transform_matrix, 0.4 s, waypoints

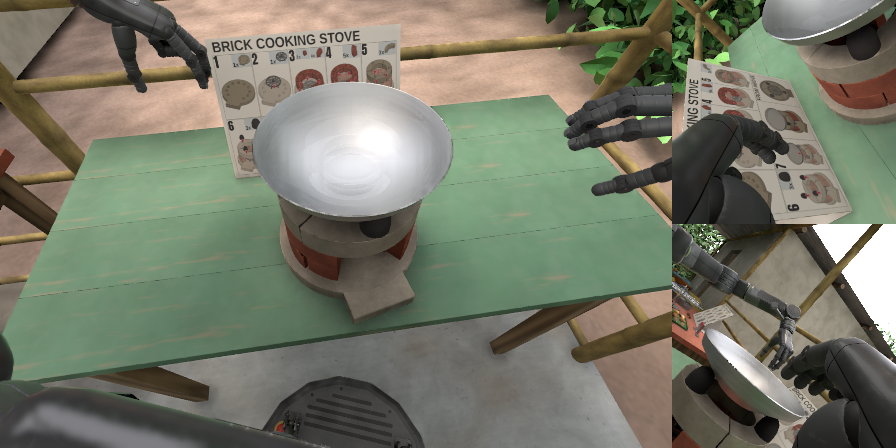R 408 -222 1085, 6 72 -69, -5 70 72, 85, tips 15 -4 125, 21 97 125, 4 97 126, -13 98 122, -27 95 107. L 519 383 1059, 0 0 -100, -37 93 0, 85, tips 15 4 125, 24 -96 126, 6 -96 125, -10 -40 66, -21 -39 60. Base. Head 11 52. Camera 98 15 1340, 56 12 -82, 20 -98 -1
right matrix: -0.997 -0.051 0.062 0.408 0.009 0.696 0.718 -0.222 -0.080 0.716 -0.694 1.085; gripper: 0.085; thumb: 0.015 -0.004 0.125; index: 0.021 0.097 0.125; middle: 0.004 0.097 0.126; ring: -0.013 0.098 0.122; little: -0.027 0.095 0.107
left matrix: -0.929 -0.370 -0.003 0.519 -0.370 0.929 0.002 0.383 0.002 0.003 -1.000 1.059; gripper: 0.085; thumb: 0.015 0.004 0.125; index: 0.024 -0.096 0.126; middle: 0.006 -0.096 0.125; ring: -0.010 -0.040 0.066; little: -0.021 -0.039 0.060
base: 0.000 0.000 0.000
head: 0.200 0.899

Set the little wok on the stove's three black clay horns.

done
